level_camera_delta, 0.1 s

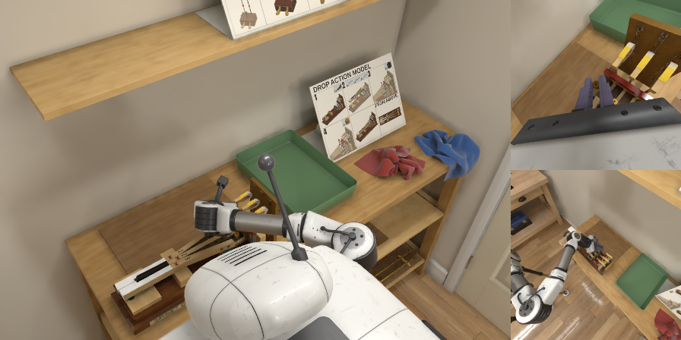R -91 1051 969, 6 65 76, 100 0 -8, 12. Base. Camera 2093, 1 68 73, 100 -1 0

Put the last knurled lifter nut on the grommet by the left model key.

R502518499500498500495
